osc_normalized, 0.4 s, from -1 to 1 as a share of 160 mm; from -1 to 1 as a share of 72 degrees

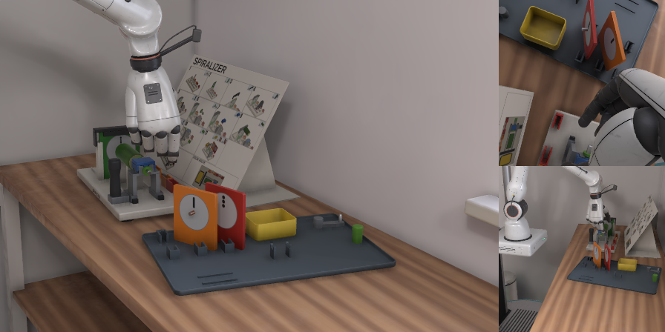R 591 98 987, 28 60 -75, -13 -75 -65, 38, tips 21 24 177, 21 106 178, 9 62 105, -14 57 94, -30 56 85. Base. Camera 9 -1522 1450, 42 86 -29, 90 -43 2

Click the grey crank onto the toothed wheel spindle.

[0.087, -0.122, -0.029, 0.082, 0.038, -0.211, 0.59, 0.000, 0.035, 0.000, 0.001, -0.035, 0.000, 0.000, 0.000, 0.000, 0.000, 0.000, 0.000, 0.000, 0.000, 0.000, 0.000, 0.000, 0.000]
